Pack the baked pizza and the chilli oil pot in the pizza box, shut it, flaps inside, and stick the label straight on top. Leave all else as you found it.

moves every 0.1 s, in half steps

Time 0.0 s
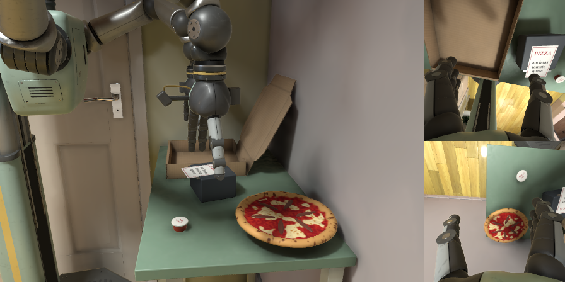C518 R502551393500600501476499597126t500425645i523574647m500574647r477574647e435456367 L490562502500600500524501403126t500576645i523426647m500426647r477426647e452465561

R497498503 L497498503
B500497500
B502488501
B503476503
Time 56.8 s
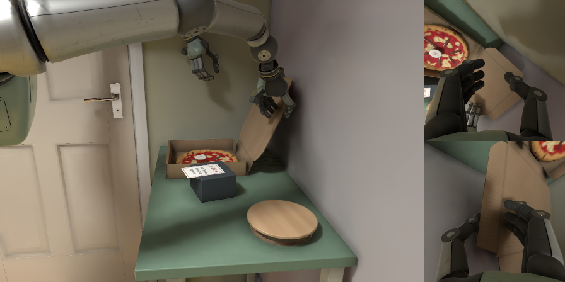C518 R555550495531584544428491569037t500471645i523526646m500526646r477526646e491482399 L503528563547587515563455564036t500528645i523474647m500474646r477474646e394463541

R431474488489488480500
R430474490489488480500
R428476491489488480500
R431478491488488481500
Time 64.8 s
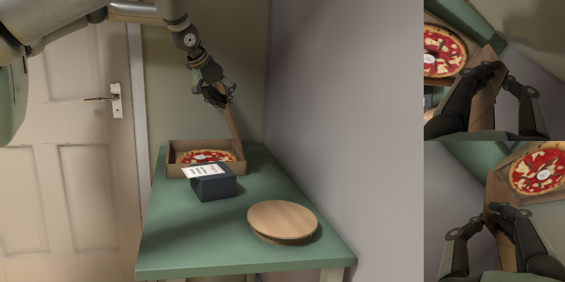C518 R512541490546580539415527545002t500480644i523499644m500499644r477506646e479463390 L507542564547587514563455563002t500513644i523503644m500493646r477478646e399470538

R509498536500496500500 L496496534501492499500 B485499487
R510498534503494500500 L498496532501494499500 B485499486
R510498534503496500500r500488495 L496496534500494500500 B485499486
R512498536500496500500 L496496534500494500500 B484499487
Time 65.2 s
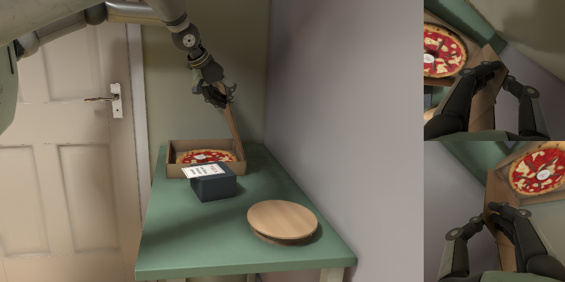C518 R512541490546580539415527545001t500480644i523498644m500499644r477506647e471466389 L508542564547587515563455563002t500513644i523503644m500493646r477478646e400471533

R512498536500496500500 L496498534500494500500 B484499487
R508498534501496499500 L494498531500494500500 B486499487
R509498530501498499500 L496496528500494500500 B487500488
R511498526500498500500 L499498525 B488500490
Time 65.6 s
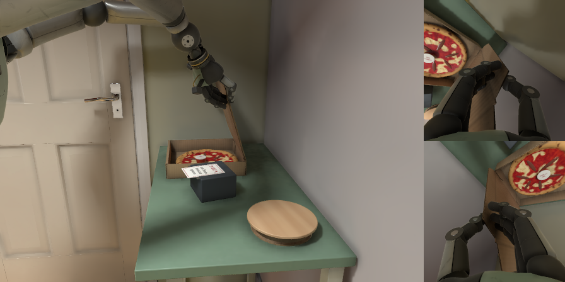C518 R512541490546580539415527545001t500480644i523498644m500499644r477506647e462469389 L508542563547587515563455563002t500513644i523503644m500494646r477478646e401473528

R508498523500498500500 L498498521501496499500 B489499491
R504498518 L497498517 B491499492
R503498511503500500500m500498499r500487494 L497496511500496500500 B493500494
R504496507 L497496506 B495500496
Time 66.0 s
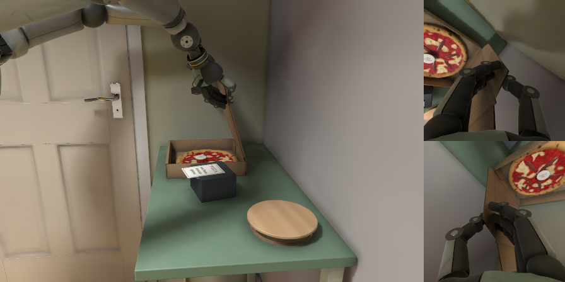C518 R512541489546580539415527546001t500480644i523498644m500499644r477506647e457471390 L508542563547587515563455563002t500513644i523503644m500494646r477479646e402474525

R503496503500500500500 Lt500492497i500501500r500508498
L496498498
hold
hold
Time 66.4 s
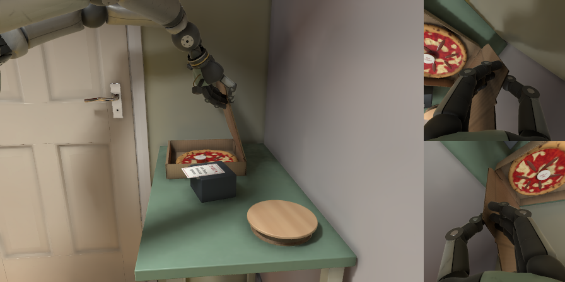C518 R512541490546580539415527545001t500480644i523498644m500499644r477506647e456471391 L508543563547587515564455563002t500514644i523504644m500494646r477479646e402474525

hold
R494498497503504503500 L494496494499496499500
R492498497508510506500 L492498494494490497500
R487498498515518510500 L486500494489480494500e494522514
R484498498519526515500 L482500492485474493500e485524519
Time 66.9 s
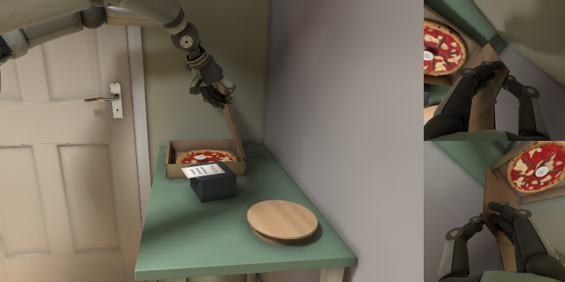C518 R511541490545580540417521552001t500480645i523498644m500498644r477507647e457472389 L507543563548587515558456569002t500514644i523504644m500494646r477478647e400475527

R480498500522530518500 L479502492480470491500e480516519
R479500501524530519500m500499500r500487494 L479502492479468490500t500489496m500504499r500509497e477514519
R477500502525530518500 L478502488479466490500
R476500504525530515500 L476504487478464488500
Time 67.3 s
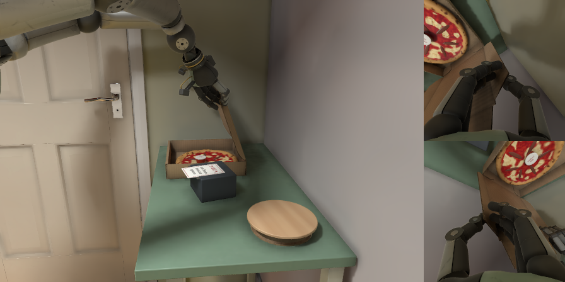C518 R507541490543579543429501570001t500479645i523498644m500498644r477508648e459475386 L503544562550585514538463585001t500515645i523504644m500496645r477476647e394478532

R476502506527528513500 L476504484476464487500m500502500
R474504511527528513500 L478504480473462487500
R473504512527528513500r500486493 L478506474473464487500
R471504516525526512500 L481504471475466485500
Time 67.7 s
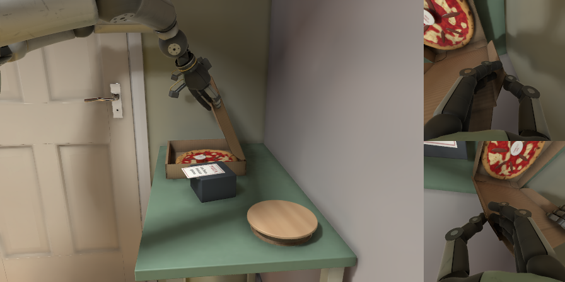C518 R503542492545576547445482582001t500479645i523498644m500498644r477504646e462479384 L498546560553583514512476596001t500516645i523504644m500497645r477478647e385482537

R473506521525524512500 L482504470475466485500m500503498
R474506522524522510500t500511497m500498499r500492496 L484502468475470485500
R478504518518516508500r500496498 L488500470480478488500i500501499r500504498
R483502514513508505500r500498499 L494498476487486493500t500487494i500501500r500501500
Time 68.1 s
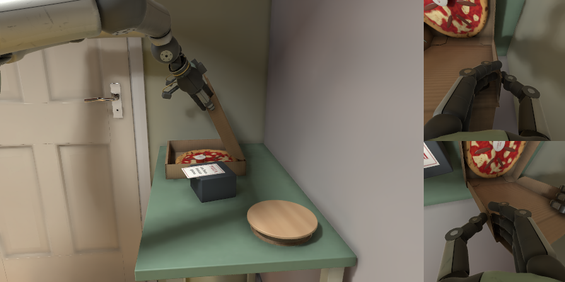C518 R499544496548572550462466586001t500479645i523498644m500498644r477498643e463483384 L494548556558581514489491599000t500516645i523504644m500499644r477485644e378486540

L499496482493494496500
R491500505503500500500m500497498r500501500 L502494484
Rm500496498r500501501
Rt500511496 Lm500502499r500497501
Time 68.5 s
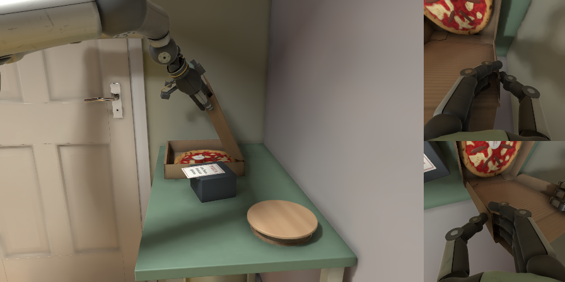C518 R499544496549571551464463586001t500479645i523498644m500498644r477498643e463484385 L494548555558580513485494599000t500515645i523504644m500498644r477486644e377487541

Rr500501501
R487504504501498499500 L498498486502502496500
R479508504502498496500e496500507 L489504486502502493500
R465520501502496490500m500495497r500501501 L478514485500502489500
